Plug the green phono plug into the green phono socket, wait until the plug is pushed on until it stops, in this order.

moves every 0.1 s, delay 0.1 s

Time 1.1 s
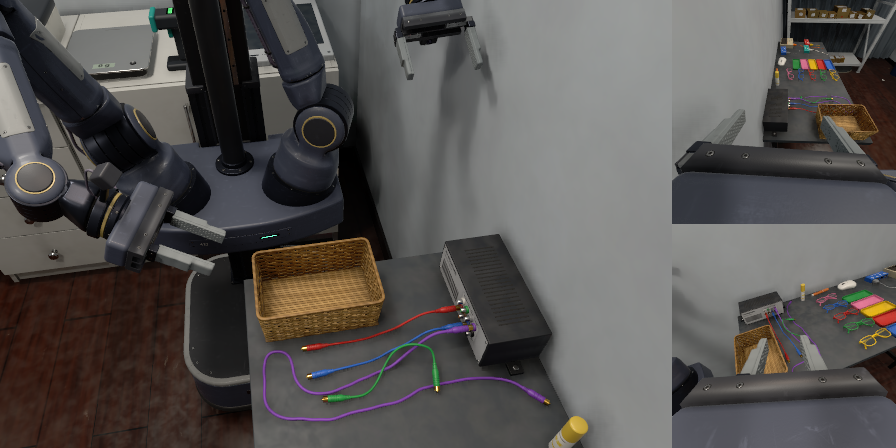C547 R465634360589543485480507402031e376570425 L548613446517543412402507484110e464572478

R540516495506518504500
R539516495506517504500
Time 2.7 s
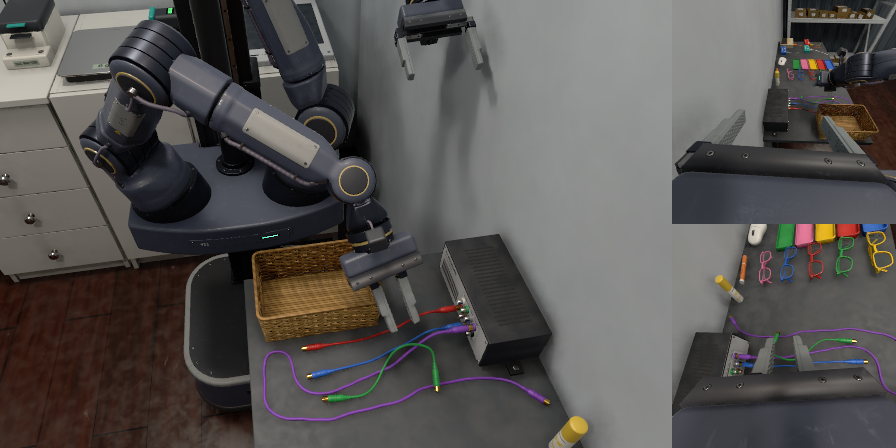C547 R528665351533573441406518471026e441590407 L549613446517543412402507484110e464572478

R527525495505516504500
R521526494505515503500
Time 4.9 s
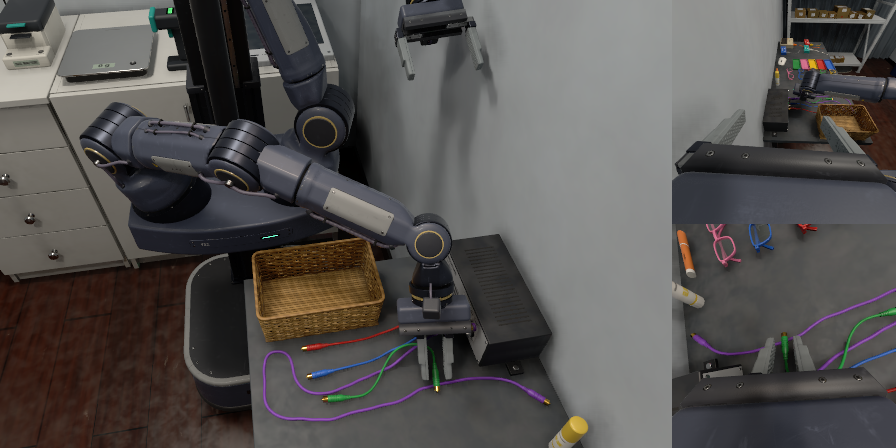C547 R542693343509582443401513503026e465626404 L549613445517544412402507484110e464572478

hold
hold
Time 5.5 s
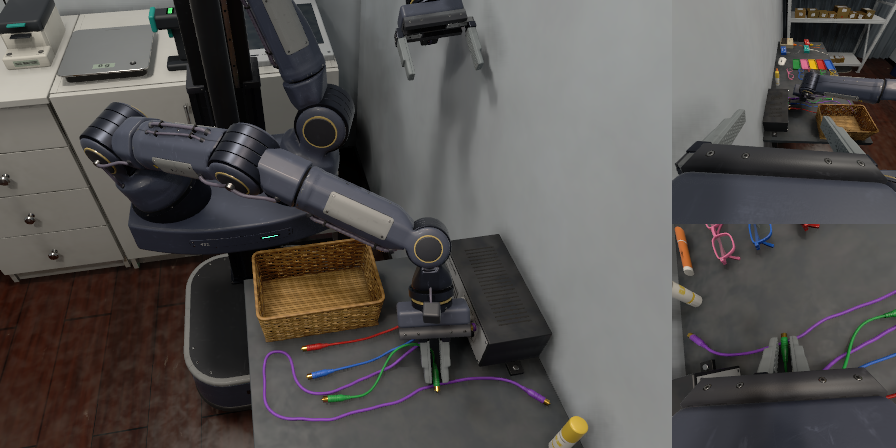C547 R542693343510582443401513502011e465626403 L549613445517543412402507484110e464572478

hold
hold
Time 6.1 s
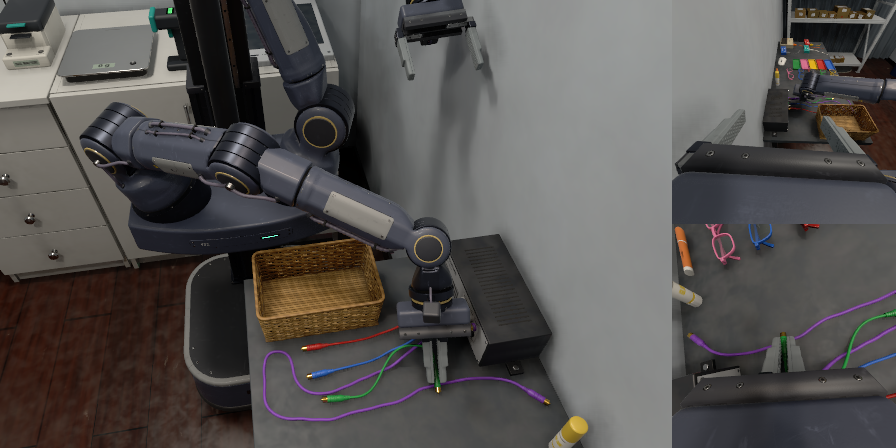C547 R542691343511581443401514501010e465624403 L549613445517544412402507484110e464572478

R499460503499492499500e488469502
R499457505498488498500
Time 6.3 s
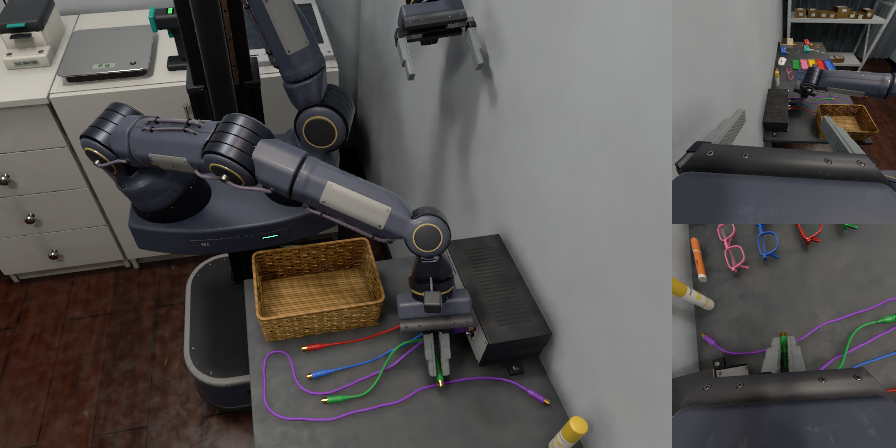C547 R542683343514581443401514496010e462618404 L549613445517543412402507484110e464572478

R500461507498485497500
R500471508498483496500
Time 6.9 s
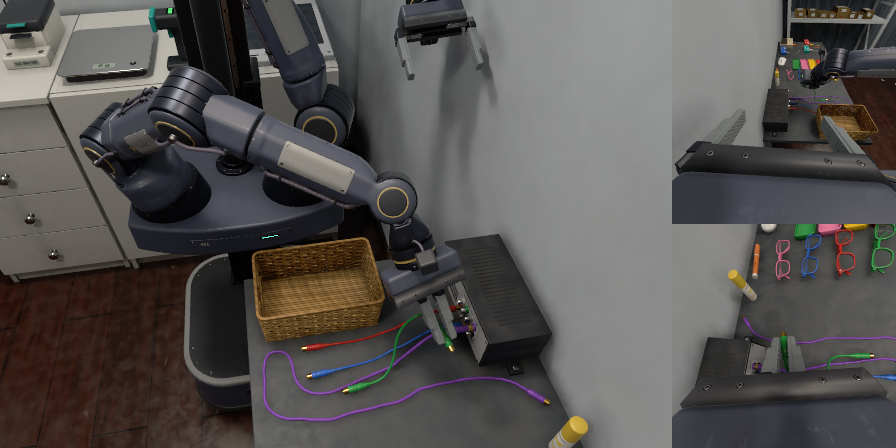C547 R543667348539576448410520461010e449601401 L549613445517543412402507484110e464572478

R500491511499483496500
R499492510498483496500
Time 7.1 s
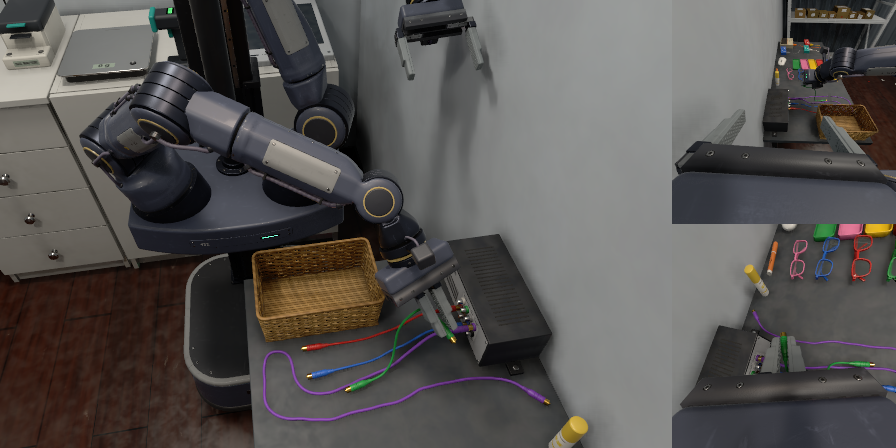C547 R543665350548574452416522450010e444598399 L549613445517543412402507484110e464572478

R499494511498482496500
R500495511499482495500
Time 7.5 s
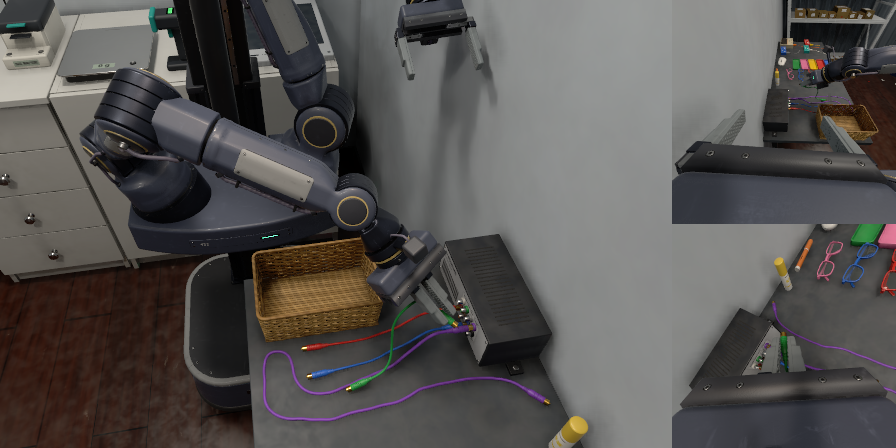C547 R543663355565568467437525427010e433597391 L549613445517543412402507484110e464572478

R499499511500482495500
R500501511500482496500
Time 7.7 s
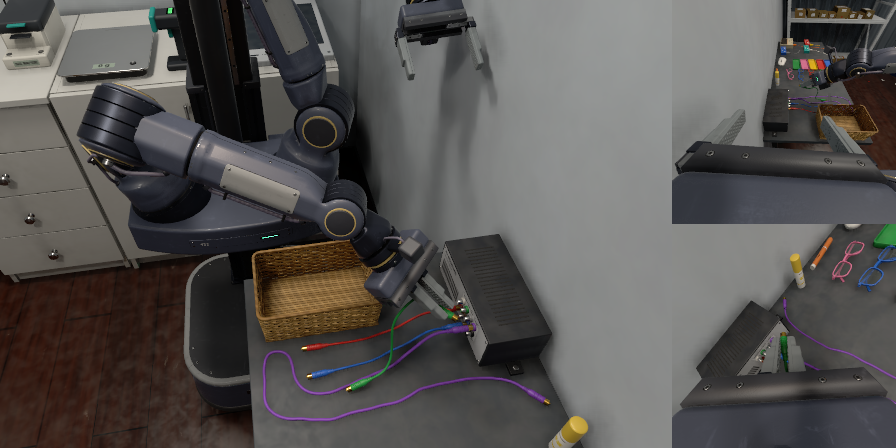C547 R543663357570566474445527421010e430599388 L549613445517543412402507484110e464572478

R500503511500482496500
R500503511501483495500
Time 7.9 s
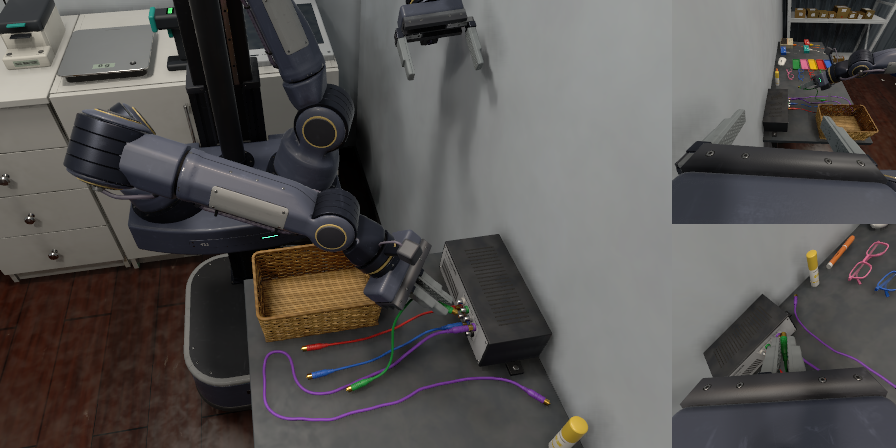C547 R543664359575565484457528414010e426604382 L549613445517543412402507484110e464572478

R499504511501483495500
R499506511501482495500
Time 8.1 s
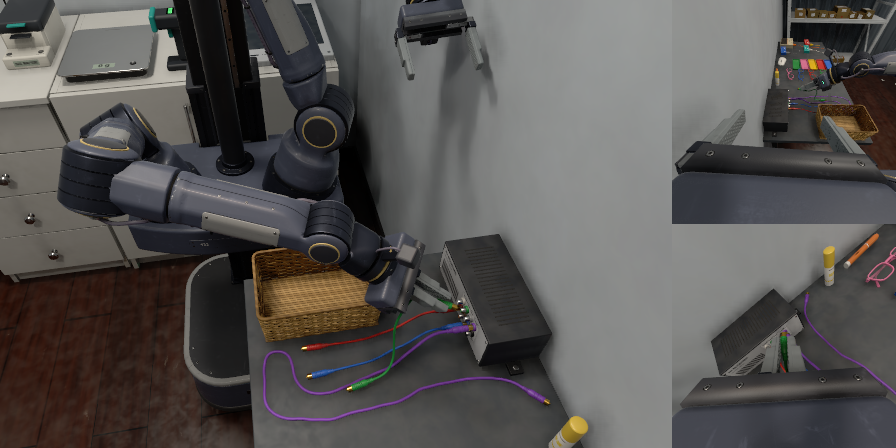C547 R544664362579562494470530410010e422611376 L549613445517543412402507484110e464572478

R500508511501482495500
R500511510501482495500
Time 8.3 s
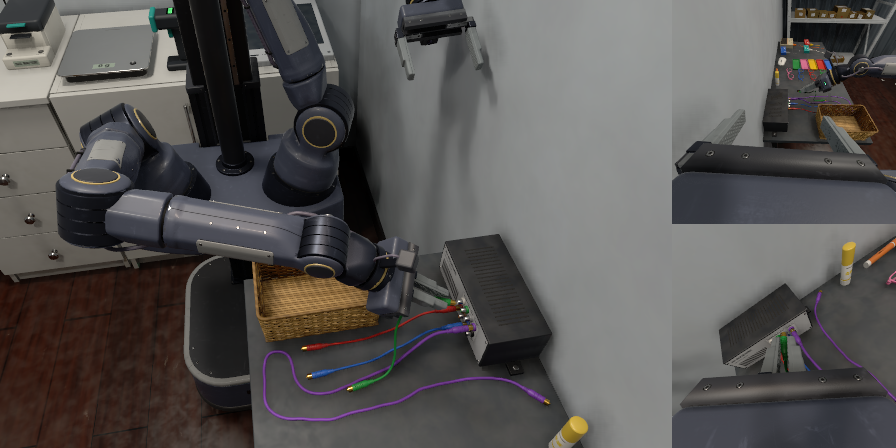C547 R544666364581559505483532407010e419620371 L549613445517543412402507484110e464572478

R500515510501483496500
R500520509501484496500
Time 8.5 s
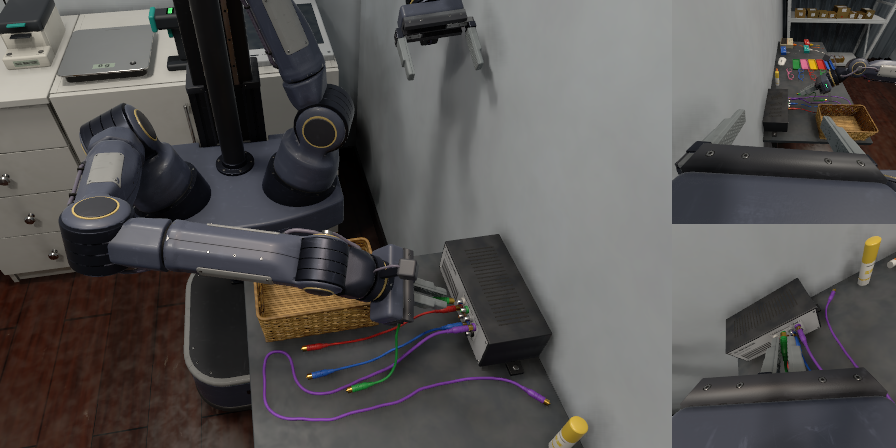C547 R544669366581556517497533406010e419630367 L549613445517544412402507484110e464572478

R501524506501488496500
R503527503501491497500
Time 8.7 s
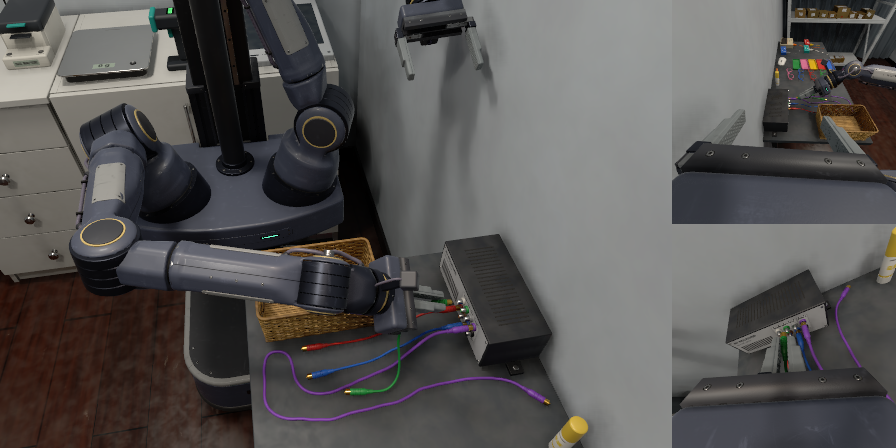C547 R544674367580554526508533406010e419639366 L549613445517544412402507484110e464572478

R505521502501494499500
R506512503500497500500
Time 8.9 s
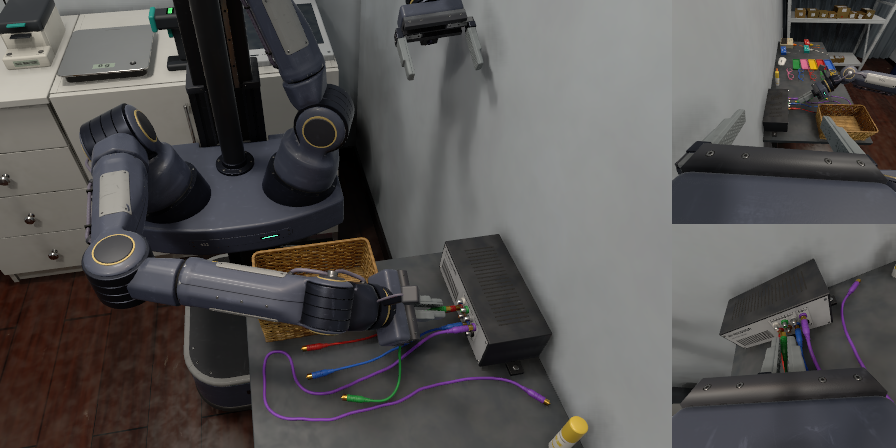C547 R545680368579552531514534407010e421647366 L549613445517544412402507484110e464572478

R504505502
hold
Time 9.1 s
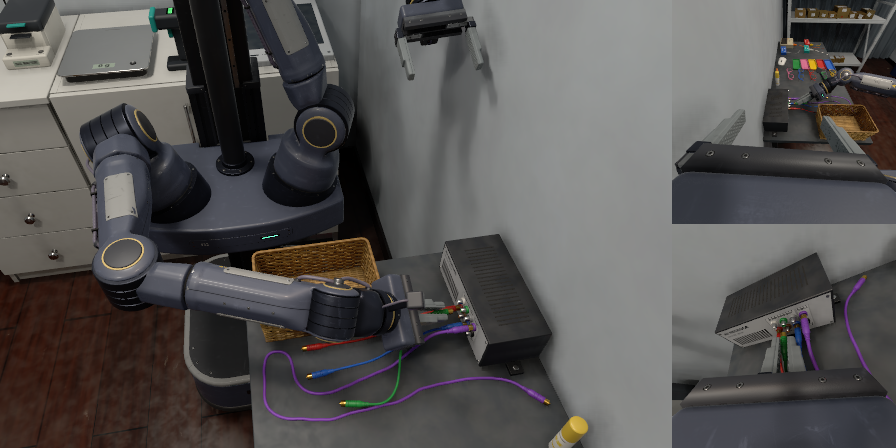C547 R546682368579552533516534407010e423650366 L549613445517544412402507484110e464572478

hold
hold
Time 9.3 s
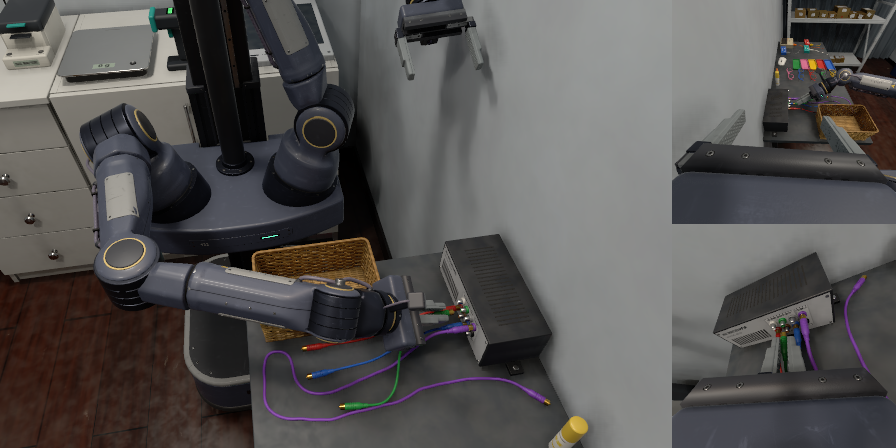C547 R547682368579552532516534407010e424650367 L549613445517543412402507484110e464572478

hold
hold
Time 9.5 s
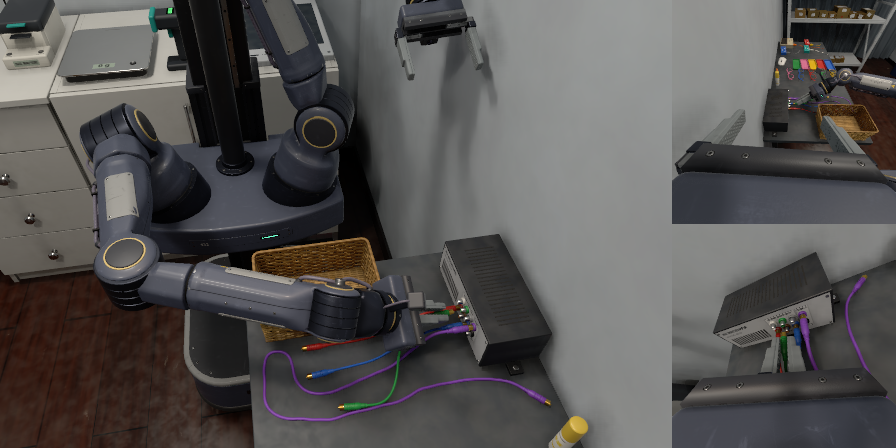C547 R547682368579552532516534407010e424650367 L549613445517543412402507484110e464572478

R499499502
hold
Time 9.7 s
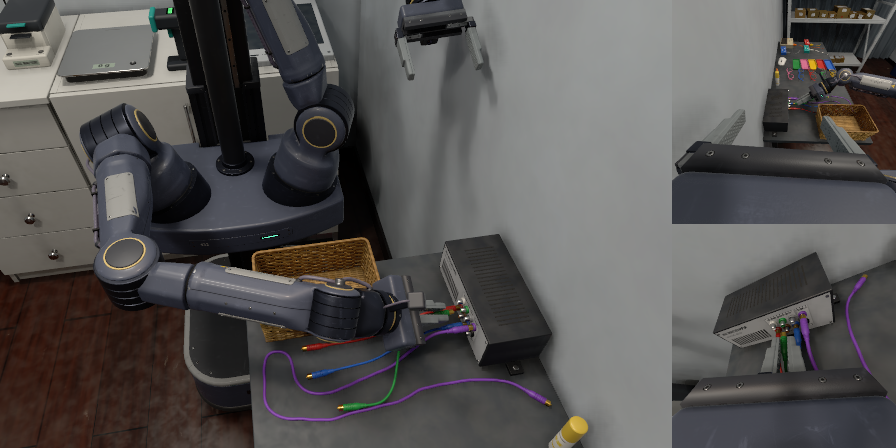C547 R547682368579552532516534407010e424650367 L549613445517543412402507484110e464572478

hold
hold
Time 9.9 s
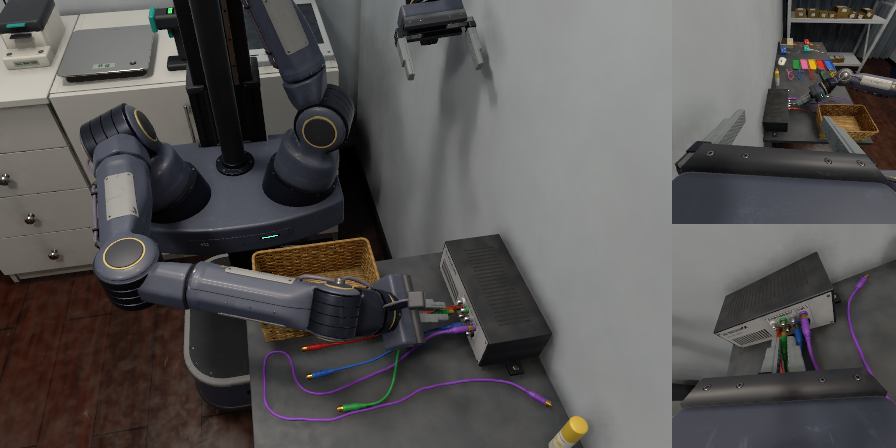C547 R546682368579552532516534407010e424650367 L549613445517543412402507484110e464572478

R499499500500499499500
hold
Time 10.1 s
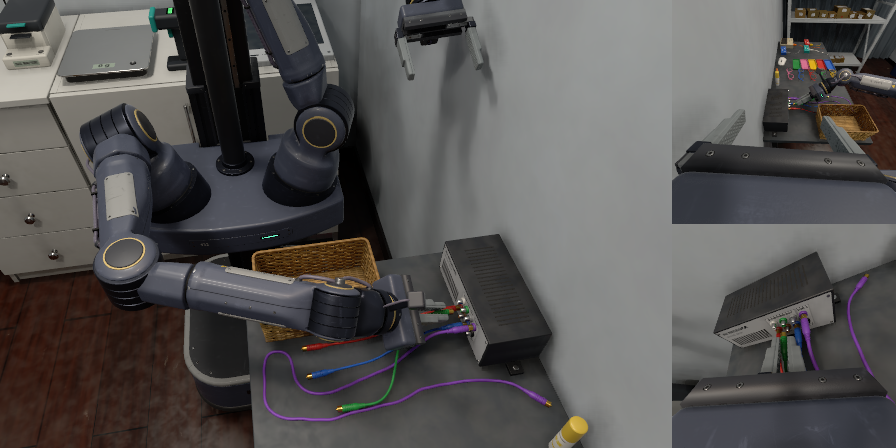C547 R546682368579552533516534407010e424650367 L549613445517543412402507484110e464572478

R500499501500500500500
hold
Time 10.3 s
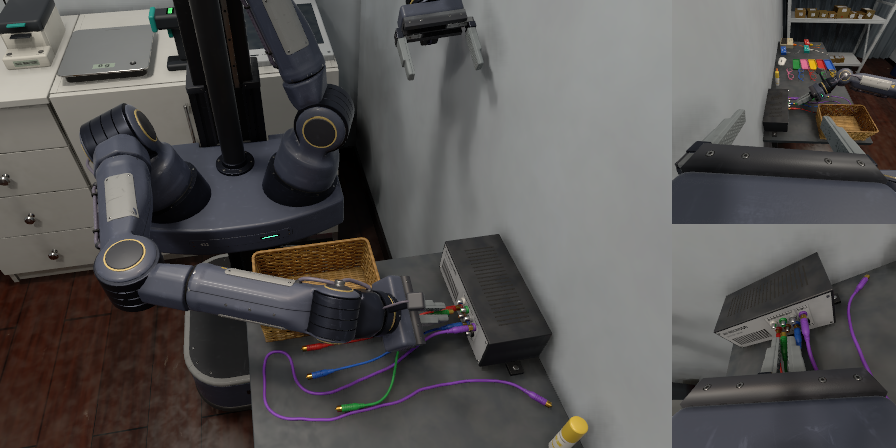C547 R547682368579552533516534407010e424651367 L549613445517544412402507484110e464572478

R499499501
hold
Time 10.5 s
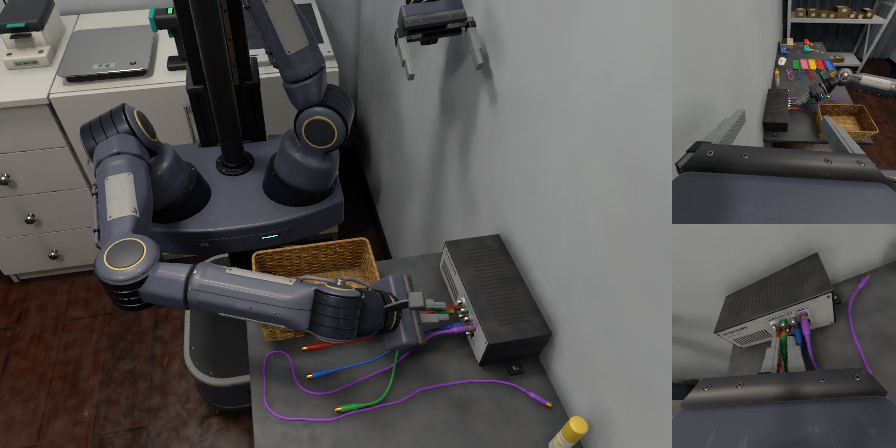C547 R547682368579552533516534407010e424650367 L549613445517543412402507484110e464572478

hold
hold
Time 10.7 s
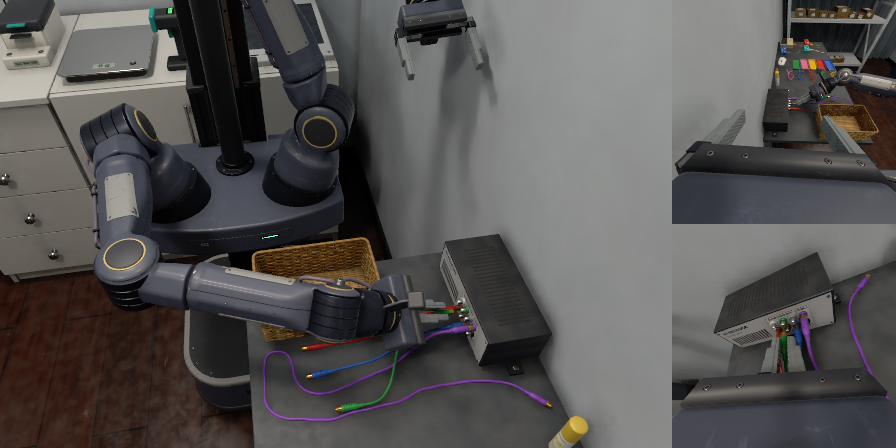C547 R546682368579552533516534407010e424650367 L549613445517543412402507484110e464572478

hold
hold
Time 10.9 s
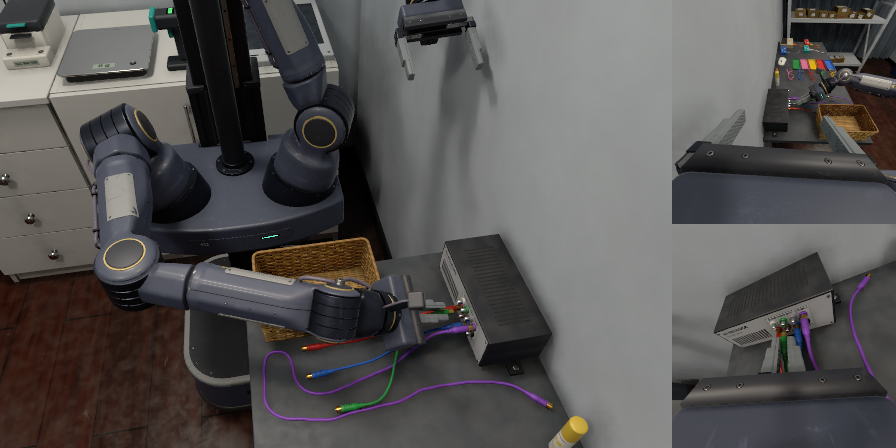C547 R546682368579552533516534407010e424650367 L549613445517543412402507484110e464572478

hold
hold
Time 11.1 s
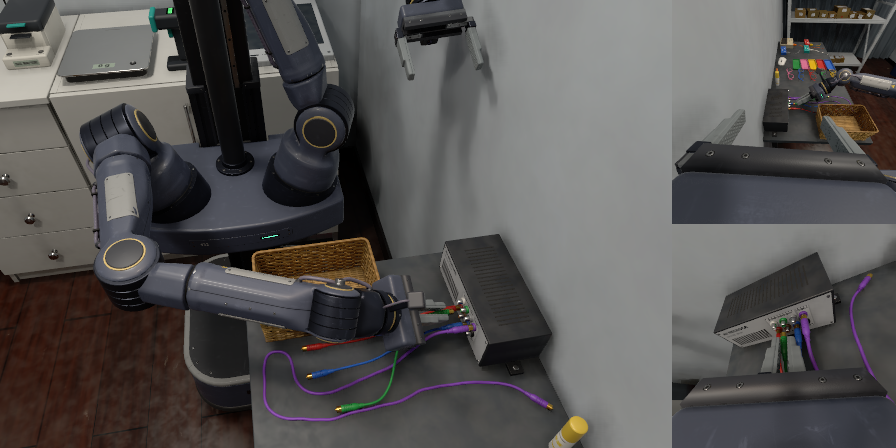C547 R546682368579552533516534407010e424650367 L549613445517543412402507484110e464572478

hold
hold
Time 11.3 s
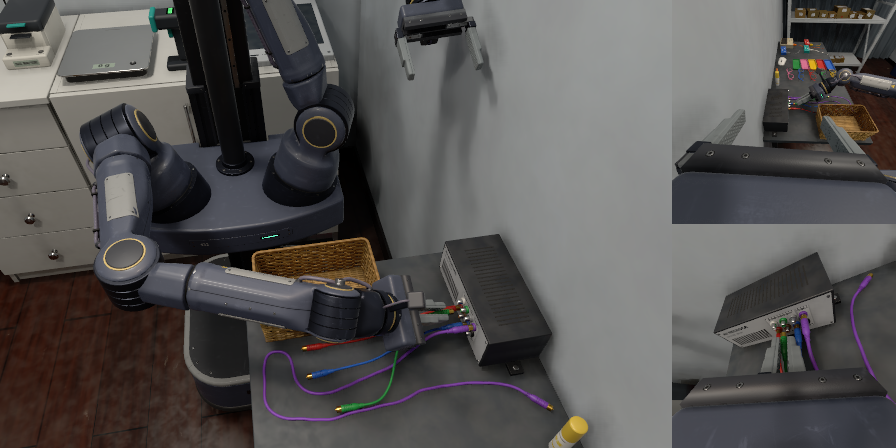C547 R546682368579552533516534407010e424650367 L549613445517543412402507484110e464572478

hold
hold
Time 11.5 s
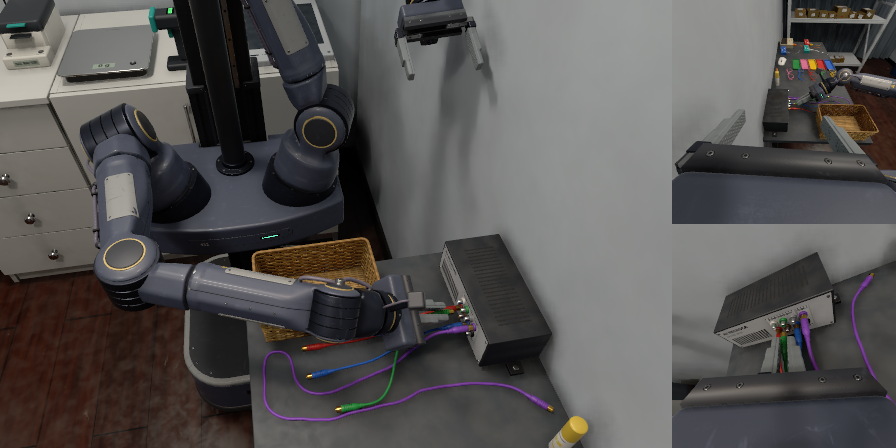C547 R546682368579552533516534407010e424650367 L549613445517543412402507484110e464572478

hold
hold
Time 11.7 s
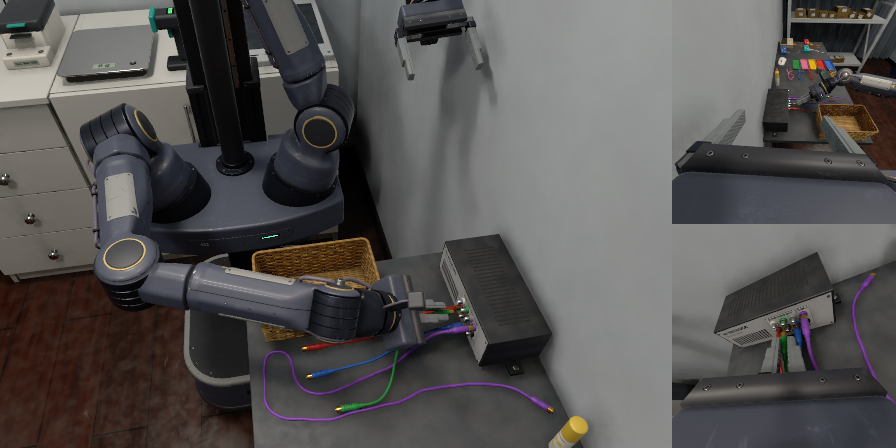C547 R546682368579552533516534407010e424650367 L549613445517543412402507484110e464572478

hold
hold
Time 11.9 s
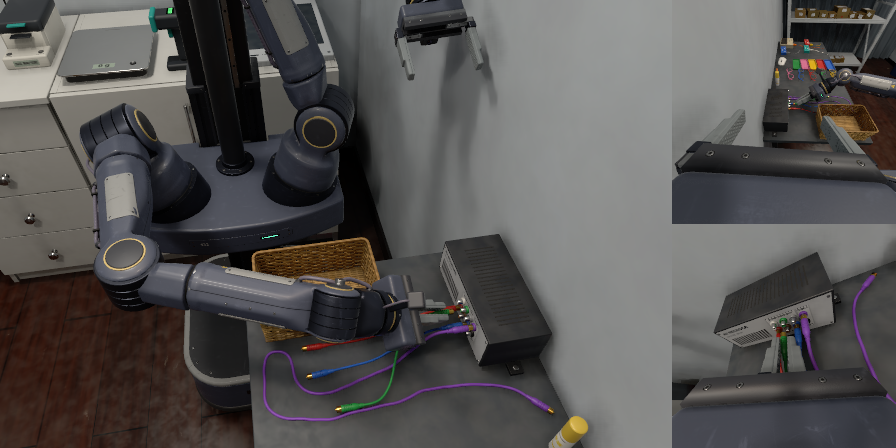C547 R546682368579552533516534407010e424650367 L549613445517543412402507484110e464572478

hold
hold
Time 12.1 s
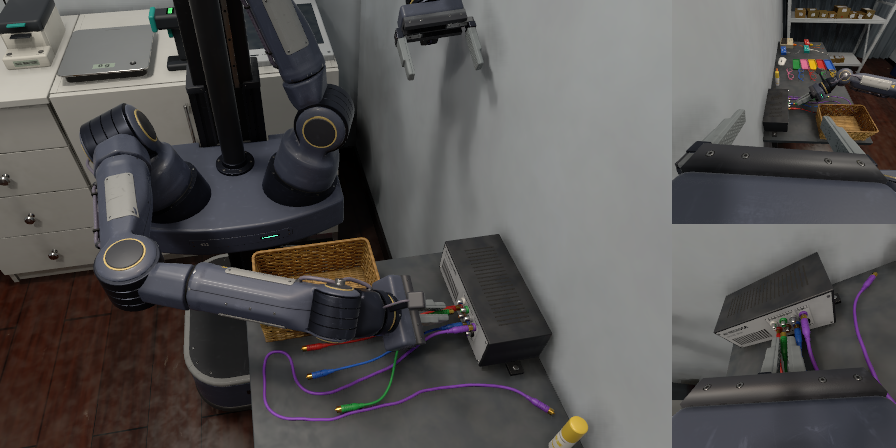C547 R546682368579552533516534407010e424650367 L549613445517543412402507484110e464572478

hold
hold
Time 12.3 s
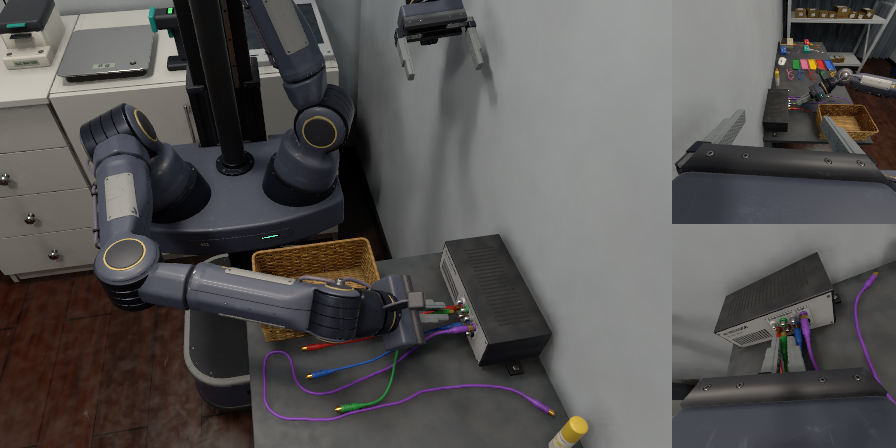C547 R546682368579552533516534407010e424650367 L549613445517543412402507484110e464572478

hold
hold
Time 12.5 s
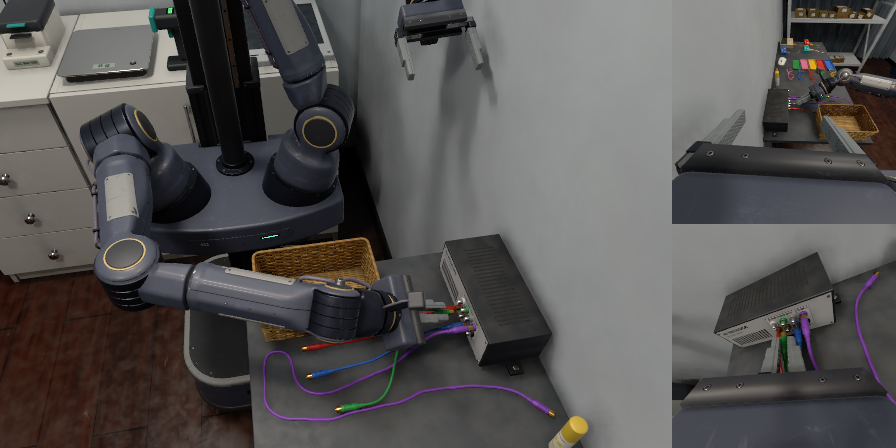C547 R546682368579552533516534407010e424650367 L549613445517543412402507484110e464572478

hold
hold
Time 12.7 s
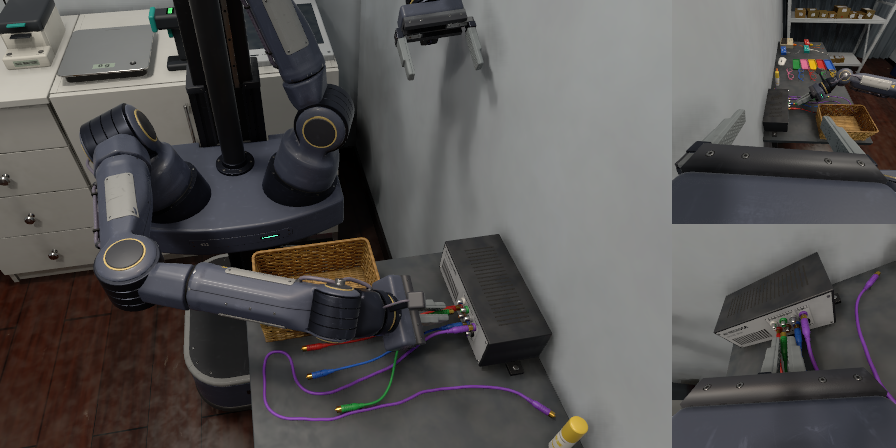C547 R546682368579552533516534407010e424650367 L549613445517543412402507484110e464572478

hold
hold
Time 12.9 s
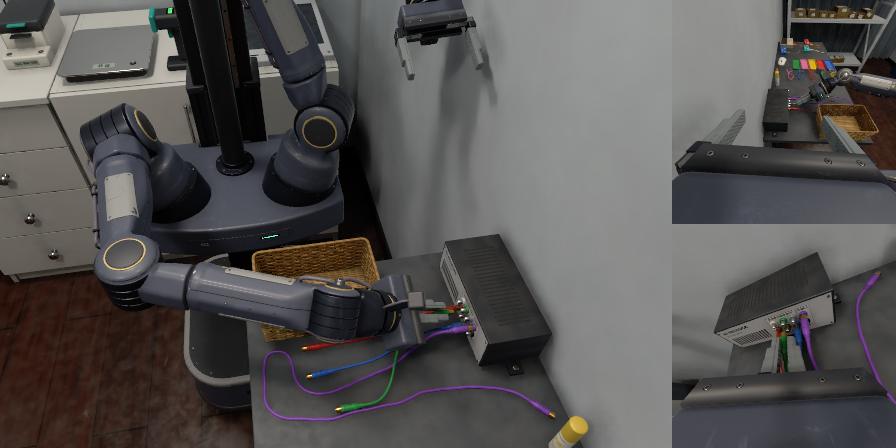C547 R546682368579552533516534407010e424650367 L549613445517543412402507484110e464572478

hold
hold
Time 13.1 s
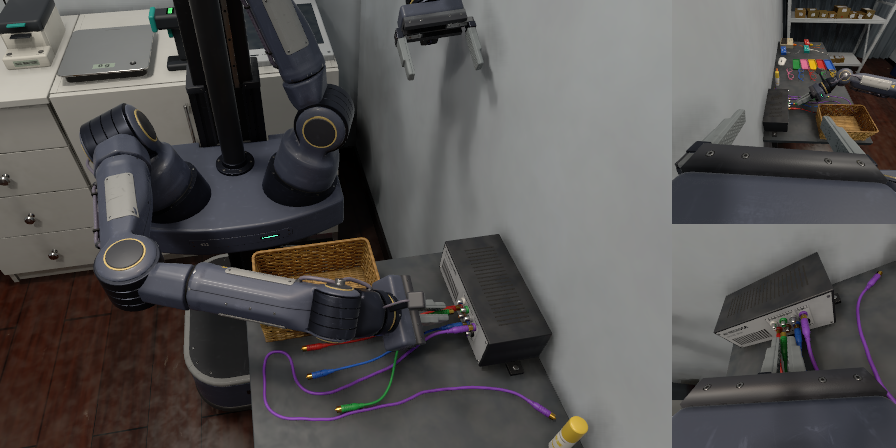C547 R546682368579552533516534407010e424650367 L549613445517543412402507484110e464572478

hold
R501499501
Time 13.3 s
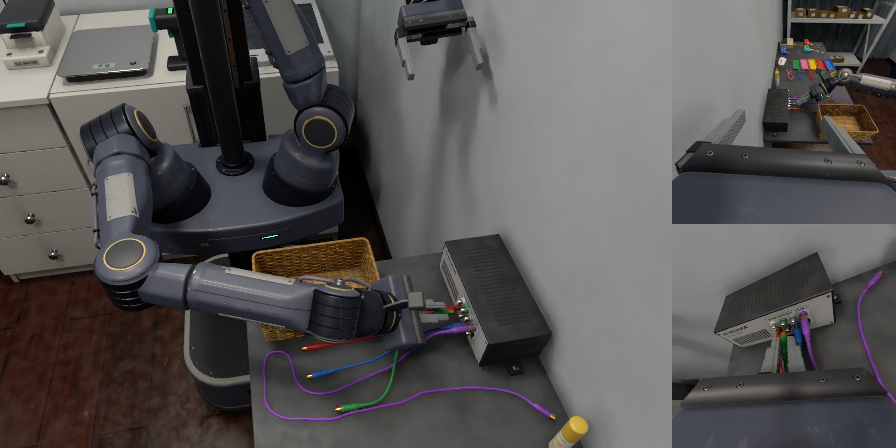C547 R546682368579552533516534407010e424650367 L549613445517543412402507484110e464572478

R503499501
R504499501
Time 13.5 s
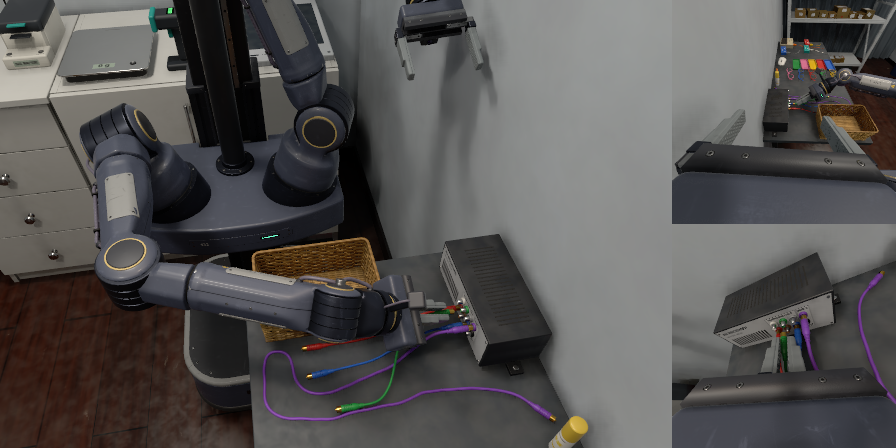C547 R547682368579552533516534407010e425651367 L549613445517543412402507484110e464572478

R503500501501501501500
R503500501
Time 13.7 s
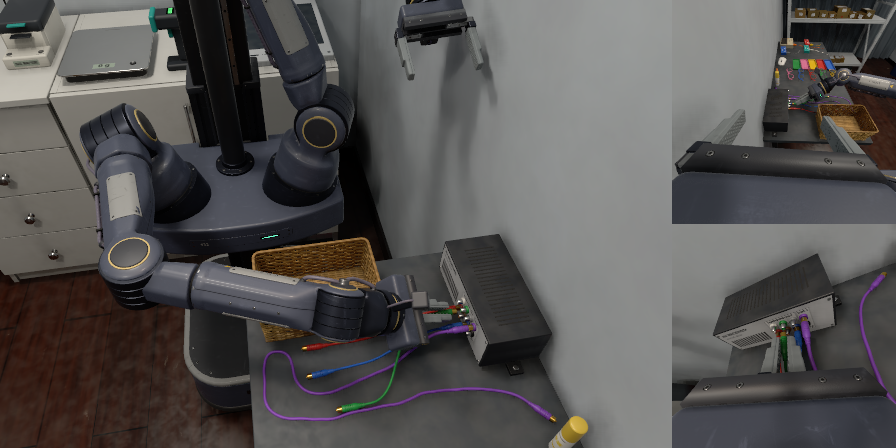C547 R548682368579552533516535407010e426650367 L549613445517543412402507484110e464572478

R504499501
R504499502
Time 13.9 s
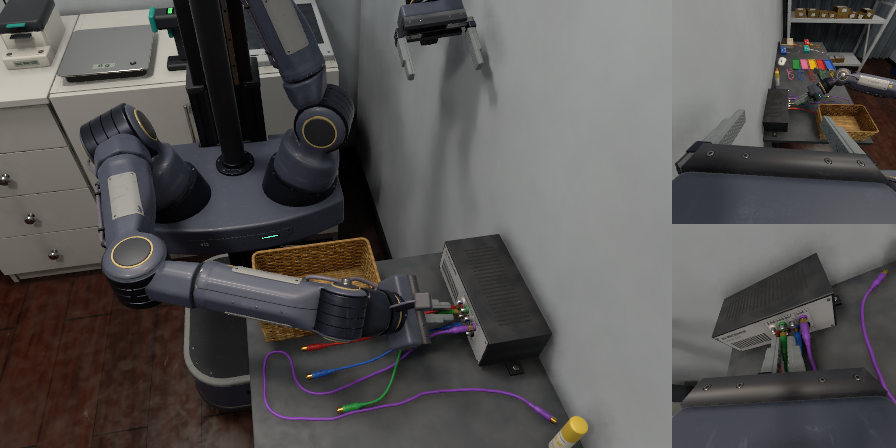C547 R549682368579552533515535408010e427650368 L549613445517543412402507484110e464572478

R504499502
R504499502
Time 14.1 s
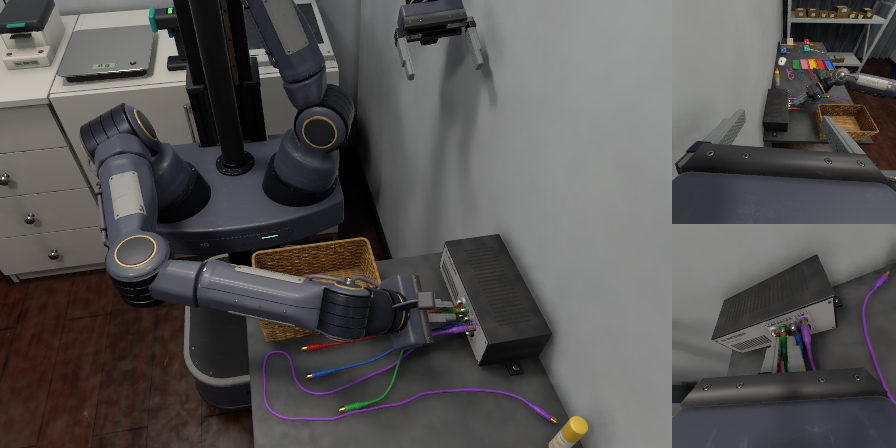C547 R550682369579552533515535408010e428650368 L549613445517543412402507484110e464572478

R506499502
R507499502
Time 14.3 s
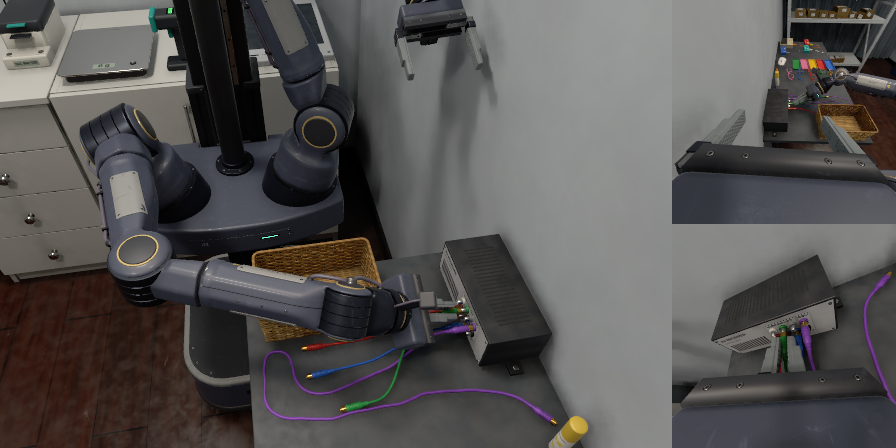C547 R550682369578553533515535408010e428650368 L548613445517544412402507484110e464572478

R507499502
R509499503
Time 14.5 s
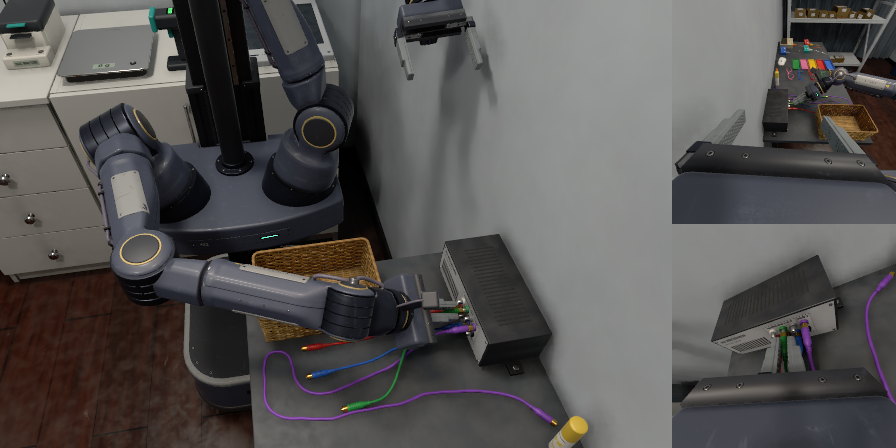C547 R551682369578553533516535408010e429650369 L548613445517543412402507484110e464572478

R510499503
R511499503
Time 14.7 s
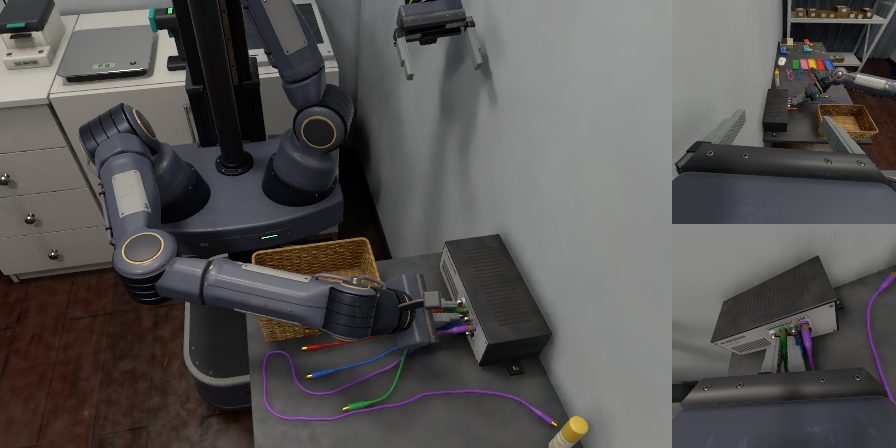C547 R552682369578553533515535408010e430650369 L548613445517543412402507484110e464572478

R510499503
R511499503
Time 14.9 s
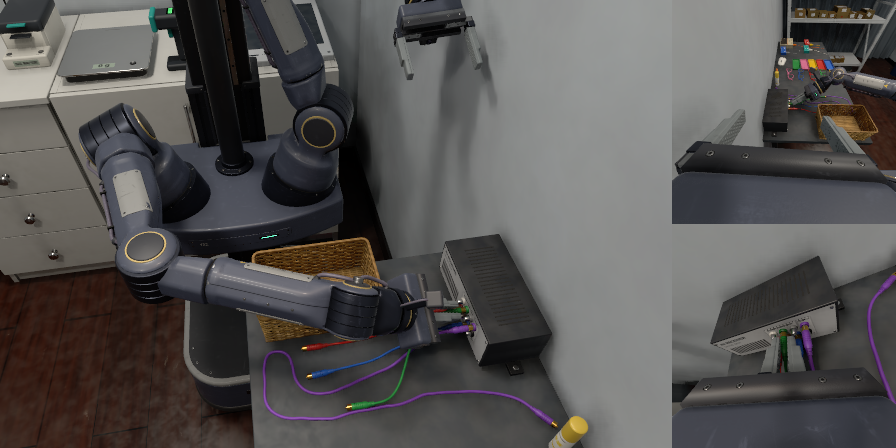C547 R552682369577554534516535408010e432650370 L548613445517543412402507484110e464572478

hold
hold
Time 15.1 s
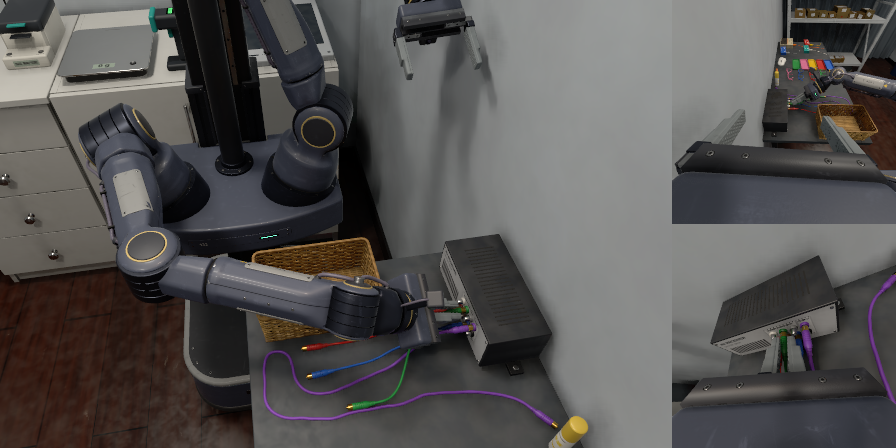C547 R552682369577554534516535408010e432650370 L548613445517543412402507484110e464572478

R507500503
R504500502
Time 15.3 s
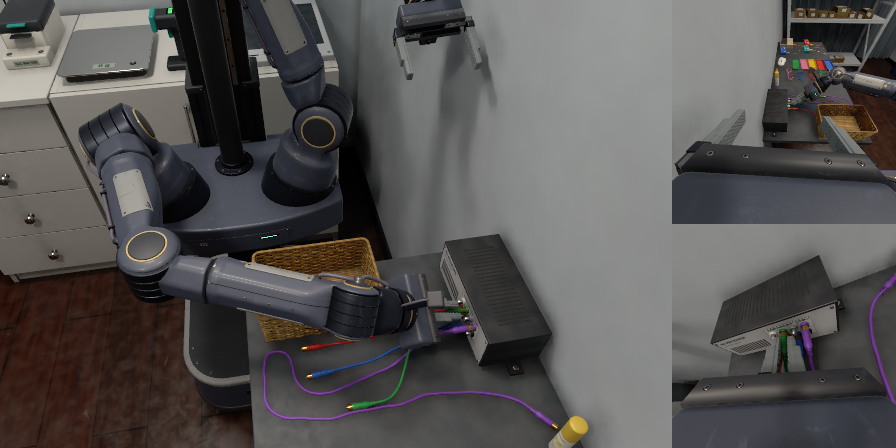C547 R552682369577554534516535408010e432650370 L548613445517543412402507484110e464572478

R500500501
R498500501e494497497 L500500501
